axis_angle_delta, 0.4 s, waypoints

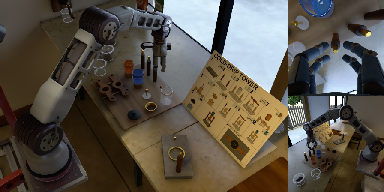R 953 206 105, 0 0 -100, 50 87 -1, 32, tips 18 -24 146, 18 24 146, -18 24 146, -18 -24 146. Base. Camera 279 -761 1089, 36 60 -71, 85 -52 0

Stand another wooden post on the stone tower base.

position: 0.0 0.0 -1.3; rotation: 0.33 -0.94 -0.01 0.1; gripper: 1.5; thumb: 0.0 0.7 0.0; index: 0.0 -0.8 0.0; middle: 0.0 -0.7 0.0; ring: 0.0 0.7 0.0
base: 0.0 0.0 0.0
